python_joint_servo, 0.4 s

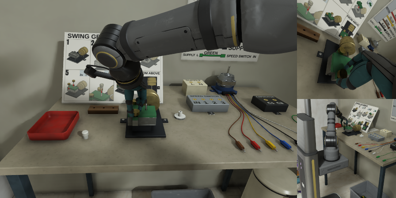R joints -57 21 -2 85 -37 76 98, 396 317 940, -1 1 -100, 85 -53 -1, 18, tips 13 18 104, 12 60 105, 6 37 62. Torso joints 428. Base. Camera -33 319 1179, 90 -8 -42, -7 -100 4
arm.servo_j([-1.002, 0.365, -0.031, 1.482, -0.642, 1.322, 1.712])
arm.gripper.move(0.018)
arm.move_thumb(0.013, 0.018, 0.104)
arm.move_index(0.012, 0.060, 0.105)
arm.move_middle(0.006, 0.037, 0.062)
torso.move(0.428)
base.move(0.000, 0.000, 0.000)

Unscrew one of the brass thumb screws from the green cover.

arm.servo_j([-1.031, 0.554, -0.078, 1.211, -0.553, 1.626, 1.984])
base.move(0.000, 0.000, 0.001)
